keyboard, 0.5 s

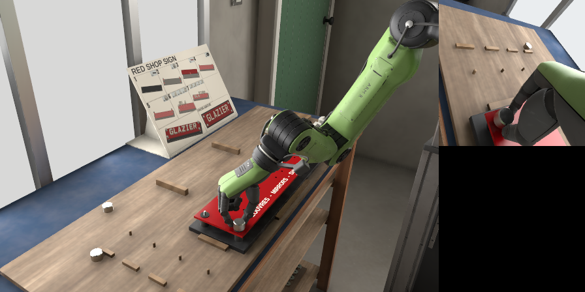R 43 512 657, 0 100 0, -98 0 -17, 5, tips 12 32 124, 16 60 125, 7 44 72, -10 42 64. Base. Camera 579, 0 45 89, 100 -1 0

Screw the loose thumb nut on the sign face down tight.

> z7 thumb -16 -15 3 index 10 14 4
